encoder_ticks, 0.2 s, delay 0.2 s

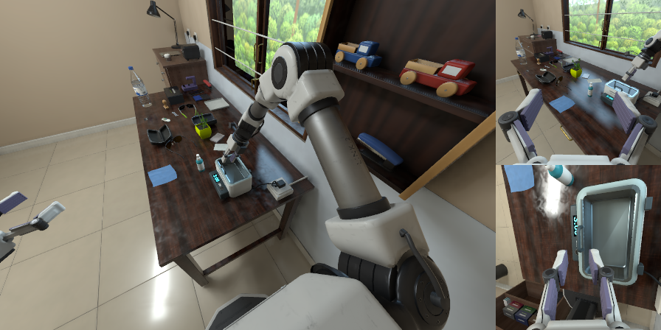R joints 125 8 89 39 -30 -37, 661 -226 199, 25 36 -90, 0 -93 -37, 31. L joints 159 62 132 105 -30 -8, 536 276 407, 75 -65 -7, -66 -75 -2, 96. Torso joints 678. Camera 126 -37 741, 61 -33 -72, -47 -88 0
3474,2137,3056,2495,1712,1621,31,3861,2748,3547,3238,1702,1957,96,678

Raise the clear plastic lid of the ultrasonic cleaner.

3453,2130,3042,2523,1715,1600,28,3860,2747,3546,3237,1701,1958,96,678
